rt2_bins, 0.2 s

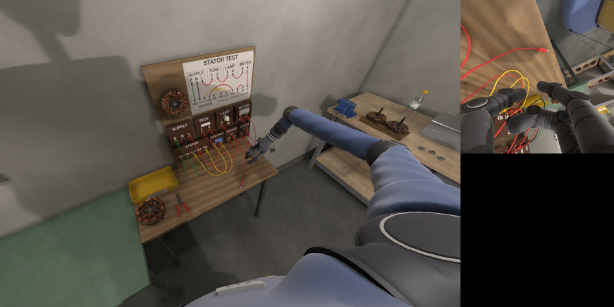R 748 -365 172, -1 71 -70, -91 29 30, 0, tips 0 -31 170, 15 8 177, -15 -25 120. Base. Head -20 45. Camera 133 -37 931, 66 -23 -72, -34 -94 0

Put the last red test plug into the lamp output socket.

0 115 138 114 127 127 158 255 128 128 128 128 128 128 128 128 128 128 128 128 128 128
